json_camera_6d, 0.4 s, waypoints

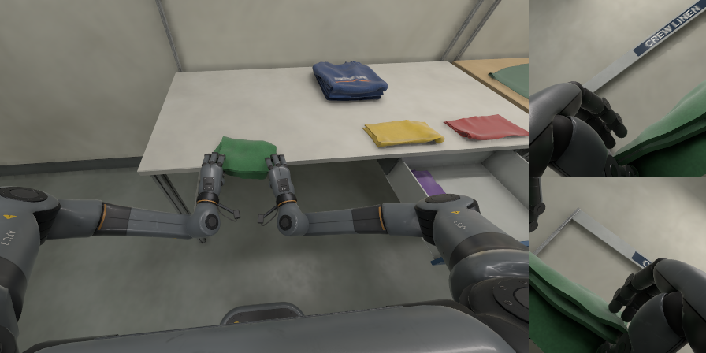R 20 -32 709, -18 -40 90, -8 -90 -42, 36, tips 17 21 124, 26 73 125, 6 73 124, -15 74 121. L -152 -40 696, 1 -41 91, -1 91 41, 31, tips 17 -23 124, 26 -71 124, 6 -69 125, -15 -70 121. Base. Head -5 52. Camera 1365, 0 -61 -79
{"right": {"position": [0.020, -0.032, 0.709], "rotation": [-0.980, 0.151, -0.132, -0.083, -0.903, -0.422], "gripper": 0.036, "thumb": [0.017, 0.021, 0.124], "index": [0.026, 0.073, 0.125], "middle": [0.006, 0.073, 0.124], "ring": [-0.015, 0.074, 0.121]}, "left": {"position": [-0.152, -0.040, 0.696], "rotation": [1.000, 0.011, -0.004, -0.008, 0.913, 0.409], "gripper": 0.031, "thumb": [0.017, -0.023, 0.124], "index": [0.026, -0.071, 0.124], "middle": [0.006, -0.069, 0.125], "ring": [-0.015, -0.070, 0.121]}, "base": [0.000, 0.000, 0.000], "head": [-0.086, 0.908]}

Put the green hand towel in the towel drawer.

{"right": {"position": [0.020, -0.034, 0.707], "rotation": [-0.980, 0.157, -0.125, -0.091, -0.902, -0.421], "gripper": 0.023, "thumb": [0.017, 0.028, 0.124], "index": [0.026, 0.066, 0.125], "middle": [0.006, 0.066, 0.125], "ring": [-0.015, 0.066, 0.121]}, "left": {"position": [-0.152, -0.043, 0.694], "rotation": [1.000, 0.005, -0.011, -0.001, 0.916, 0.400], "gripper": 0.016, "thumb": [0.017, -0.030, 0.124], "index": [0.025, -0.062, 0.125], "middle": [0.006, -0.060, 0.125], "ring": [-0.014, -0.063, 0.121]}, "base": [0.000, 0.000, 0.000], "head": [-0.086, 0.908]}
